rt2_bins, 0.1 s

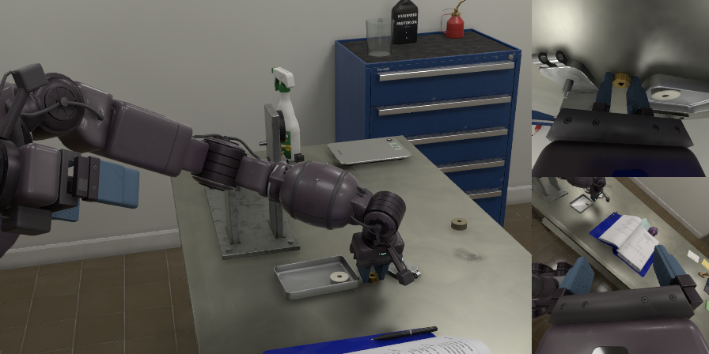R 497 -40 499, 21 85 -48, 92 -1 38, 94. L 465 675 21, -25 23 -94, -67 -75 0, 25. Camera 1024 -474 800, -53 75 -40, 82 56 -4

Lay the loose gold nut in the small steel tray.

0 128 128 128 128 128 128 0 128 128 137 128 128 128 215
